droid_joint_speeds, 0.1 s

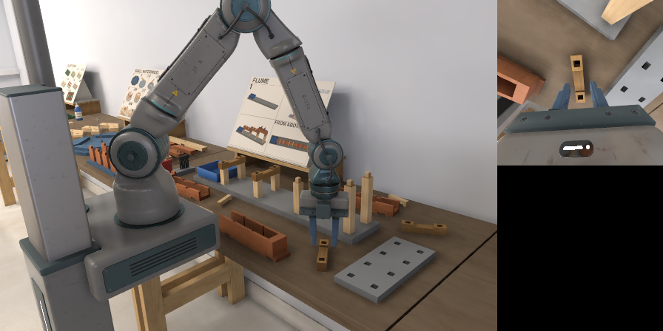R joints 44 36 2 123 -4 21 -74, 368 -276 54, 0 0 -100, 58 -81 0, 38. Torso joints 576. Base. Camera -329 -837 548, 61 73 -32, 75 -66 -5

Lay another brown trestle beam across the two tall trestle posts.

[-0.01, 0.05, -0.01, -0.01, -0.01, -0.04, 0.01, 0.66, 0.000, 0.000, 0.000, 0.00]
